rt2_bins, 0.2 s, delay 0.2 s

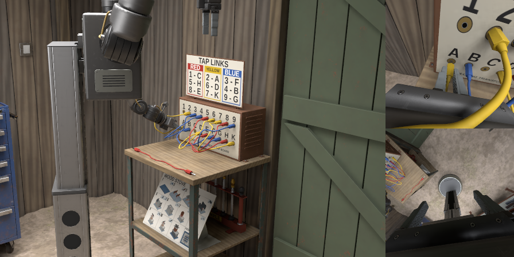R 378 -78 1444, 0 0 -100, 0 -100 0, 110. L 414 728 890, 75 42 -51, 49 -87 1, 15. Base. Camera 0 -1576 1510, 20 94 -26, 98 -21 2

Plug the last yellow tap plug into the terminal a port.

0 128 128 128 128 128 128 0 134 130 128 128 127 128 255 128 128 128
